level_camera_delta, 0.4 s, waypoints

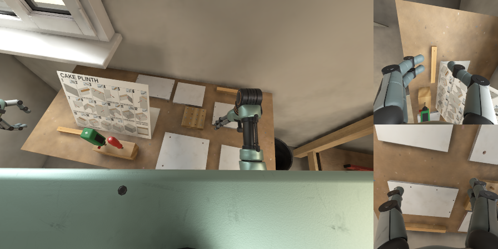R 218 688 314, 0 100 0, -100 0 1, 126, tips 0 -75 146, 12 74 147, -12 74 147. L -695 588 305, 0 98 20, 17 -19 97, 46, tips 0 32 145, 12 -31 147, -12 -31 147. Base. Camera 786, 0 91 42, 100 0 0

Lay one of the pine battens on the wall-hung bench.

R500535500500500500500 L505541501499500500501t500500500i500500500m500500500
